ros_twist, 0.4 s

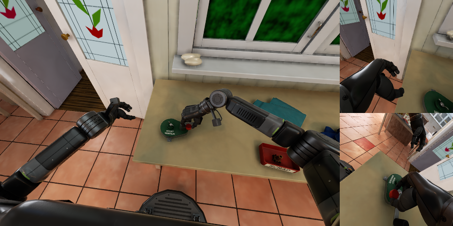R 450 -36 106, -1 0 -100, 0 100 0, 13, tips 15 26 124, 16 64 125, 7 44 63, -10 42 56, -22 42 51. L 453 246 164, 39 -51 -77, -79 -61 0, 43, tips 15 -18 124, 24 -76 125, 6 -75 125, -10 -40 66, -22 -39 60. Base. Head 7 51. Camera 74 10 680, 61 8 -79, 12 -99 0

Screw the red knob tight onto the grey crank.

right_twist: {linear: {x: 0.064, y: 0.056, z: 0.010}, angular: {x: 0.00, y: -0.01, z: -0.02}}
right_gripper: {position: 0.000}
right_thumb: {thumb_x: 0.000, thumb_y: 0.000, thumb_z: 0.000}
right_index: {index_x: 0.000, index_y: 0.000, index_z: 0.000}
right_middle: {middle_x: 0.000, middle_y: 0.000, middle_z: 0.000}
right_ring: {ring_x: 0.000, ring_y: 0.000, ring_z: 0.000}
right_little: {little_x: 0.000, little_y: 0.000, little_z: 0.000}
left_twist: {linear: {x: 0.001, y: 0.001, z: -0.001}, angular: {x: 0.00, y: 0.00, z: 0.00}}
left_gripper: {position: 0.043}
left_thumb: {thumb_x: 0.000, thumb_y: 0.000, thumb_z: 0.000}
left_index: {index_x: 0.000, index_y: 0.000, index_z: 0.000}
left_middle: {middle_x: 0.000, middle_y: 0.000, middle_z: 0.000}
left_ring: {ring_x: 0.000, ring_y: 0.000, ring_z: 0.000}
left_little: {little_x: 0.000, little_y: 0.000, little_z: 0.000}
cmd_vel: {linear: {x: 0.000, y: 0.000}, angular: {z: 0.000}}
head: {pan: 0.00, tilt: 0.00}
